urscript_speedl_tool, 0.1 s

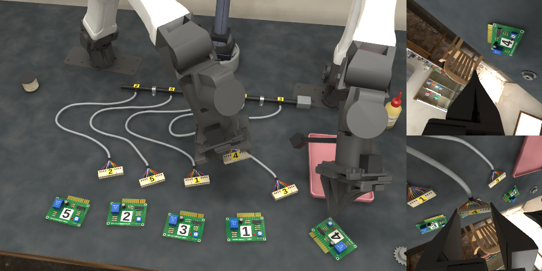R 54 694 503, 38 86 -33, 93 -37 10, 51. L 218 693 374, -5 69 -72, 91 32 24, 0. Camera 789, -1 79 62, 100 1 0

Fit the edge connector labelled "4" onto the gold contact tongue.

speedl(in_tool([0.000, 0.000, 0.000, 0.00, 0.00, 0.00]), a=5) # right
rq_move(97) # right
speedl(in_tool([0.013, 0.020, 0.005, -0.08, 0.05, -0.01]), a=5) # left
rq_move(120) # left
